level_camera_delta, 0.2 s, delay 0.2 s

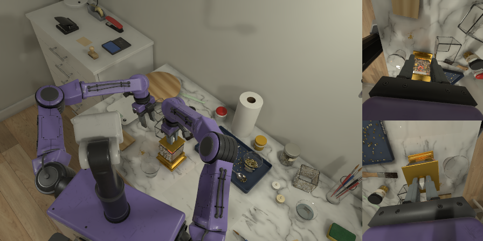R 11 1033 744, 0 100 0, -67 0 -74, 20. L -100 1017 828, 15 98 -14, 67 0 74, 41. Base. Camera 1954, 4 77 64, 100 -5 0

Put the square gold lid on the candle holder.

R500516500500500500480 L500500500500500500500 B500500500
